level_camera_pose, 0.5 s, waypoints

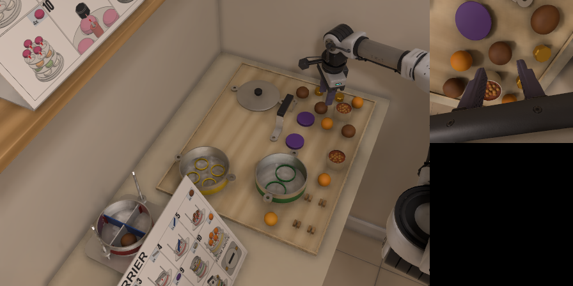R 291 1014 998, -1 100 5, -18 -5 98, 45. Base. Camera 1954, -4 78 63, 100 5 0
R573754500499600505482495598045 B500500500

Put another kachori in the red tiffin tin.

R573765500499600505481495598054
